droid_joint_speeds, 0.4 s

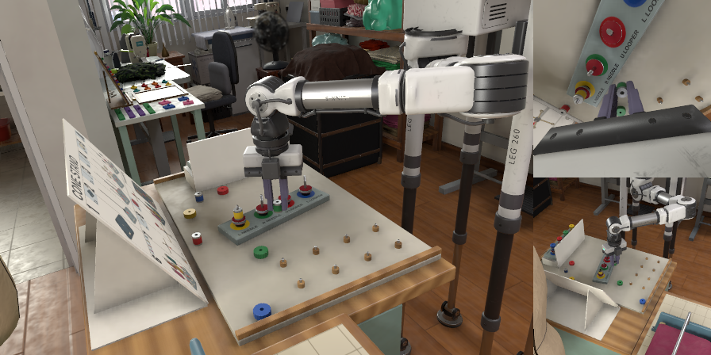R joints -59 101 89 115 80 86 72, 682 3 75, 0 0 -100, -79 62 0, 17. Torso joints 628. Base. Camera 1040 666 501, -41 -80 -44, -86 50 -10

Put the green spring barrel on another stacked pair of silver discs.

[0.28, 0.10, -0.10, -0.12, -0.13, 0.08, -0.17, 1.00, 0.000, 0.000, 0.000, 0.000]
